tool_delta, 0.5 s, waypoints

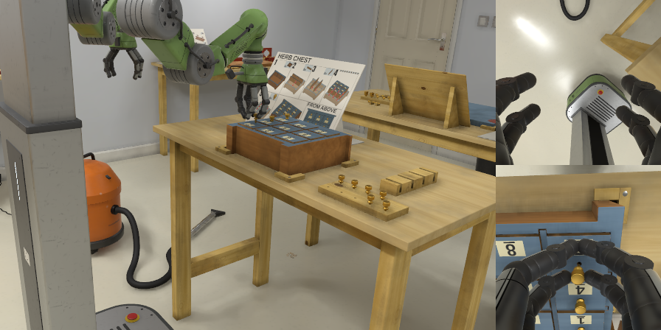R 22 311 1383, 1 100 -1, -61 2 79, 0, tips 18 -6 146, 18 7 146, -18 13 146, -18 -15 146. L -441 260 1736, 0 100 0, 98 0 -21, 83, tips 18 49 146, 18 -50 146, -18 -49 147, -18 50 147. Base. Camera 435, 1 32 95, 100 -4 0

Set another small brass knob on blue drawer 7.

R500501505500500500501t500503498i500496499m500496499r500504499 L500500500500500500501t500501500i500500500m500499499r500501500
